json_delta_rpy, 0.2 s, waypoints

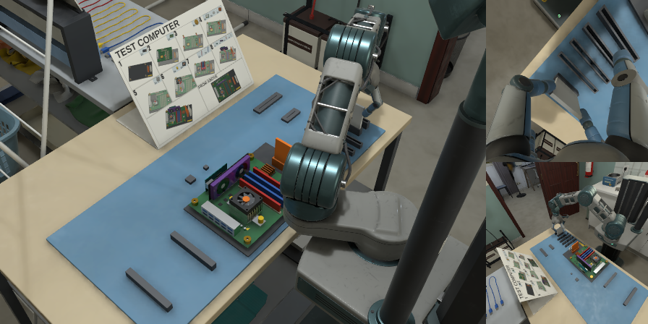R 367 -365 99, 0 0 -100, 100 1 0, 63, tips 0 -40 156, 108 0 150, 0 41 157, -108 0 150. Base. Camera -167 724 1070, 46 -52 -72, -75 -66 1

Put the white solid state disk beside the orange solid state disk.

{"arm": {"position": {"x": 0.1, "y": -0.2, "z": 24.1}, "grip": 0.30, "thumb": {"thumb_x": 0.0, "thumb_y": 29.5, "thumb_z": -12.6}, "index": {"index_x": -6.5, "index_y": 0.0, "index_z": 4.0}, "middle": {"middle_x": 0.0, "middle_y": -45.1, "middle_z": -24.0}, "ring": {"ring_x": 7.0, "ring_y": 0.0, "ring_z": 4.0}}}
